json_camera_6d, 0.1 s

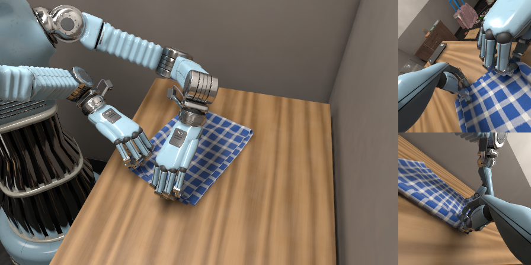R -165 65 1002, 5 79 62, 82 32 -48, 0, tips 16 75 127, 26 91 127, 7 93 127, -11 91 123, -28 93 106. L -61 119 934, 19 61 77, 54 -72 44, 31, tips 16 -66 126, 25 -114 129, 6 -112 128, -11 -113 122, -27 -116 106. Camera 752, 2 -74 -67
{"right": {"position": [-0.165, 0.065, 1.002], "rotation": [0.574, -0.527, 0.626, 0.817, 0.323, -0.477], "gripper": 0.000, "thumb": [0.016, 0.075, 0.127], "index": [0.026, 0.091, 0.127], "middle": [0.007, 0.093, 0.127], "ring": [-0.011, 0.091, 0.123], "little": [-0.028, 0.093, 0.106]}, "left": {"position": [-0.061, 0.119, 0.934], "rotation": [-0.821, -0.330, 0.465, 0.538, -0.718, 0.442], "gripper": 0.031, "thumb": [0.016, -0.066, 0.126], "index": [0.025, -0.114, 0.129], "middle": [0.006, -0.112, 0.128], "ring": [-0.011, -0.113, 0.122], "little": [-0.027, -0.116, 0.106]}}

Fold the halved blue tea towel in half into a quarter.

{"right": {"position": [-0.165, 0.066, 1.002], "rotation": [0.575, -0.526, 0.626, 0.816, 0.324, -0.478], "gripper": 0.000, "thumb": [0.018, 0.092, 0.120], "index": [0.022, 0.081, 0.124], "middle": [0.006, 0.088, 0.125], "ring": [-0.011, 0.090, 0.122], "little": [-0.028, 0.094, 0.106]}, "left": {"position": [-0.061, 0.117, 0.932], "rotation": [-0.821, -0.330, 0.465, 0.538, -0.718, 0.441], "gripper": 0.031, "thumb": [0.016, -0.065, 0.127], "index": [0.025, -0.113, 0.128], "middle": [0.006, -0.112, 0.128], "ring": [-0.011, -0.113, 0.122], "little": [-0.027, -0.116, 0.106]}}
